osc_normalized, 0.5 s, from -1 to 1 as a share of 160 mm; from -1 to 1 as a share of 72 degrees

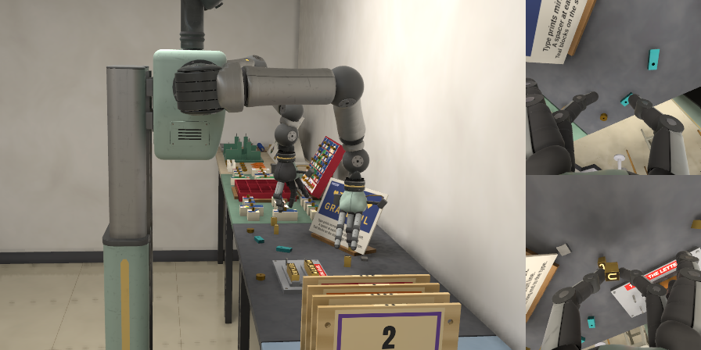R 514 28 87, -2 -7 -100, -43 -90 8, 14, tips 0 -19 144, 23 91 138, 0 13 146, -23 91 139. L 362 298 127, 3 4 -100, -62 -79 -5, 44, tips 0 32 145, 23 -103 129, 0 -30 147, -23 -102 129. Base. Camera 52 -1687 611, 11 98 -19, 99 -11 2

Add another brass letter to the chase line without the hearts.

[-0.599, -0.095, 0.052, -0.046, -0.006, 0.811, 1.00, 0.000, 0.000, 0.000, 0.000, -0.050, 0.029, 0.000, -0.008, 0.002, 0.000, -0.028, 0.014, 0.000, 0.000, 0.000, 0.000, 0.000, 0.000, 0.29, 0.000, 0.000, 0.000, 0.000, 0.000, 0.000, 0.000, 0.000, 0.000, 0.000, 0.000, 0.000, 0.000, 0.000, 0.000]
